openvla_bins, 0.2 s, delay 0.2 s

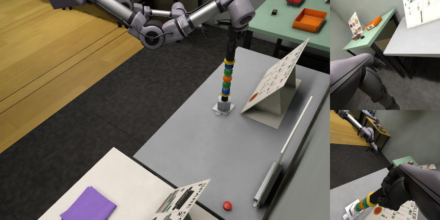R 280 -276 1041, 8 67 73, 19 -73 65, 29, tips 14 24 124, 22 67 125, 5 68 125, -11 40 66, -27 38 60. L 199 -463 1582, 8 68 73, -97 21 -8, 96, tips 15 12 123, 26 -105 124, 5 -106 125, -16 -106 122, -40 -102 103. Base. Camera 1705, -8 -68 -73

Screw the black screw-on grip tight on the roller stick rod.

129 128 128 134 174 178 31 128 128 128 128 128 128 128 128 128 128 128 126 128 128 127 128 128 128 128 128 128 255 128 128 128 128 128 128 128 128 128 128 128 128 128 128 128 128 128 128
